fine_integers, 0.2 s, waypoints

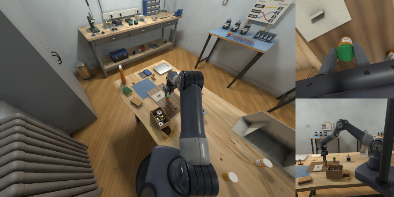R 644 160 86, 0 0 -100, 70 -71 0, 36. Base. Camera 14 175 810, 58 17 -79, 28 -96 0
64379,16035,8635,29035,11972,-42,3618,0,0,0

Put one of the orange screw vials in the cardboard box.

64308,16063,12491,29040,11970,-50,14,10,-13,5
